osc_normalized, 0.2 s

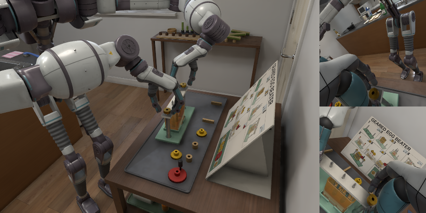R 633 102 155, 4 0 -100, 85 52 4, 35, tips 21 30 153, 34 86 155, 9 86 154. L 562 299 154, -3 -3 -100, 52 85 -4, 36, tips 21 -30 153, 34 -86 155, 9 -86 155. Base. Camera 1102 -402 605, -59 60 -54, 74 67 -6

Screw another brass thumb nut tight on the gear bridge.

[0.001, -0.002, -0.003, 0.008, -0.002, 0.452, 0.41, 0.000, 0.000, 0.000, 0.000, 0.000, 0.000, 0.000, 0.000, 0.000, 0.000, 0.000, 0.000, 0.001, -0.002, 0.450, 0.40, 0.000, 0.000, 0.000, 0.000, 0.000, 0.000, 0.000, 0.000, 0.000, 0.000, 0.000, 0.000]
